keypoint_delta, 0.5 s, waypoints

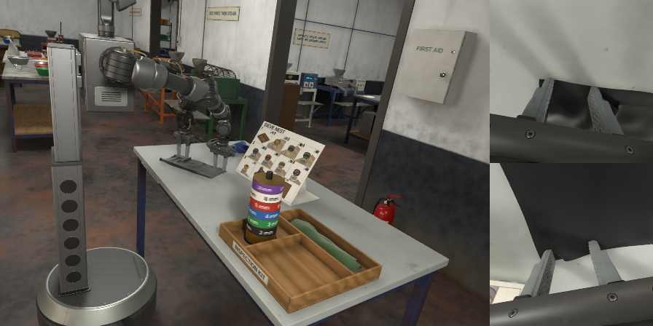R -56 639 1684, 0 100 1, -85 0 52, 46. L -270 639 1812, 0 100 0, 85 0 -53, 47. Base. Camera 654, 4 34 94, 99 -12 0

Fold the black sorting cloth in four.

R503500498506500497498500503 L496500501496500504504500500 B500500499
